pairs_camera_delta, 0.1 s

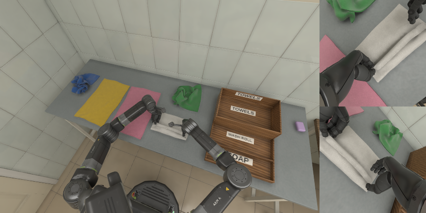R 162 166 1026, -1 69 72, 16 -71 68, 45, tips 15 17 124, 21 77 126, 4 77 125, -13 77 122, -28 79 110. L -27 121 1092, -14 90 42, -52 30 -80, 0, tips 12 -46 121, 17 -58 125, 3 -56 124, -13 -51 122, -28 -53 110. Base. Camera 1010, -7 -53 -84

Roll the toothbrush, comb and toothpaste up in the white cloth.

R: position x=+0 y=+0 z=+0 grip=-1 thumb thumb_x=+0 thumb_y=+0 thumb_z=+0 index index_x=+0 index_y=+0 index_z=+0 middle middle_x=+0 middle_y=+0 middle_z=+0 ring ring_x=+0 ring_y=+0 ring_z=+0 little little_x=+0 little_y=+0 little_z=+0 | L: position x=+0 y=-1 z=-2 rotation rx=+3.3 ry=+0.7 rz=-0.7 thumb thumb_x=+4 thumb_y=-4 thumb_z=-2 index index_x=+3 index_y=+8 index_z=-3 middle middle_x=+1 middle_y=+1 middle_z=-1 ring ring_x=+0 ring_y=-5 ring_z=+0 little little_x=+0 little_y=-4 little_z=+0 | base forward=+0 left=+0 turn_left=+0.0
